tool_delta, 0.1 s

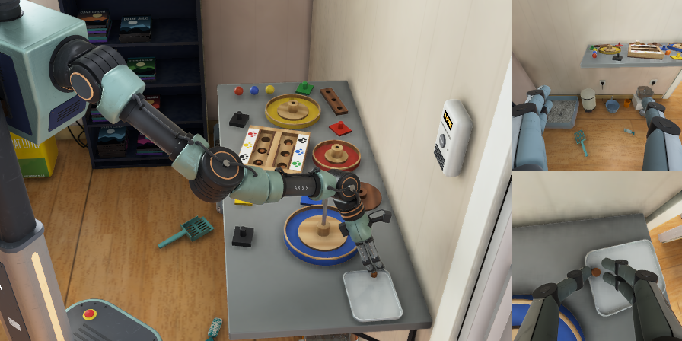R 300 1165 1081, 42 88 -23, -11 -20 -97, 15, tips 0 -17 146, 12 15 147, -12 16 147. L -554 1074 1847, 94 34 10, 8 8 -99, 126, tips 0 75 145, 12 -74 147, -12 -74 147. Base. Camera 1213, 0 63 78, 100 0 0

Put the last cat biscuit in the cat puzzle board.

R495496507495499497491t500505500i500494500m500494500 L500500500500500500500 B500500500
